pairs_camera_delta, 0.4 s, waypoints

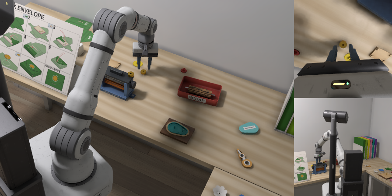R -14 -146 1793, -7 70 71, -100 -1 -8, 35. Base. Camera 1205, 6 -71 -70

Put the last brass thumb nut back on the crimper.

position x=-2 y=+20 z=+20 rotation rx=-0.4 ry=+0.2 rz=+0.2 | base forward=+1 left=+0 turn_left=+0.1
